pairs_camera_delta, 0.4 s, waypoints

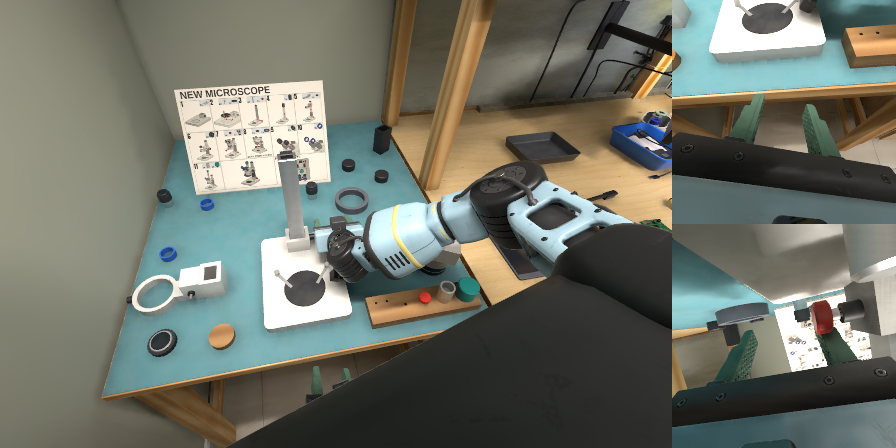R -11 -6 815, -18 -37 91, -98 13 -14, 67. L -9 279 572, -16 -23 96, 97 15 20, 46. Base. Head -26 47. Camera 647, 0 -68 -73

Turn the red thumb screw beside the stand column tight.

R: position x=+0 y=-16 z=+30 rotation rx=-0.2 ry=+0.4 rz=-0.3 grip=-1 | L: position x=+0 y=+0 z=+1 | base forward=+0 left=+0 turn_left=+0.0
